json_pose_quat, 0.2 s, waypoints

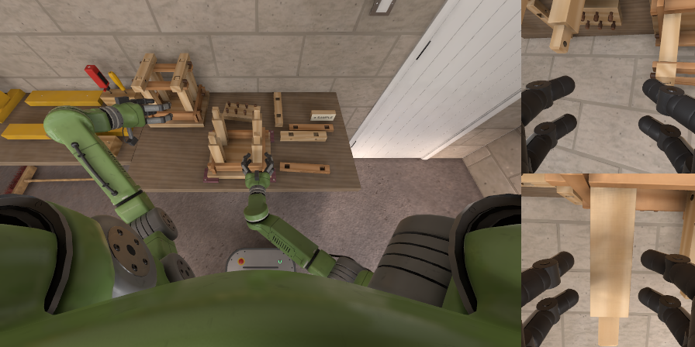R 501 12 157, 98 0 -19, -1 100 -5, 54, tips 18 -35 146, 18 35 146, -18 35 146, -18 -35 146. L 582 342 348, 76 -38 -53, 36 92 -14, 55, tips 18 36 146, 18 -35 147, -18 -36 146, -18 36 146. Base. Head 0 63. Camera 95 2 822, 45 0 -89, 0 -100 0
{"right": {"position": [0.501, 0.012, 0.157], "rotation": [0.637, -0.022, 0.770, -0.016], "gripper": 0.054, "thumb": [0.018, -0.035, 0.146], "index": [0.018, 0.035, 0.146], "middle": [-0.018, 0.035, 0.146], "ring": [-0.018, -0.035, 0.146]}, "left": {"position": [0.582, 0.342, 0.348], "rotation": [0.460, 0.130, 0.865, -0.150], "gripper": 0.055, "thumb": [0.018, 0.036, 0.146], "index": [0.018, -0.035, 0.147], "middle": [-0.018, -0.036, 0.146], "ring": [-0.018, 0.036, 0.146]}, "base": [0.000, 0.000, 0.000], "head": [0.000, 1.100]}

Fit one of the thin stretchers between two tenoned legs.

{"right": {"position": [0.495, 0.003, 0.157], "rotation": [0.575, -0.091, 0.811, -0.055], "gripper": 0.057, "thumb": [0.018, -0.036, 0.147], "index": [0.018, 0.037, 0.146], "middle": [-0.018, 0.037, 0.146], "ring": [-0.018, -0.037, 0.146]}, "left": {"position": [0.582, 0.341, 0.348], "rotation": [0.459, 0.130, 0.866, -0.150]}}
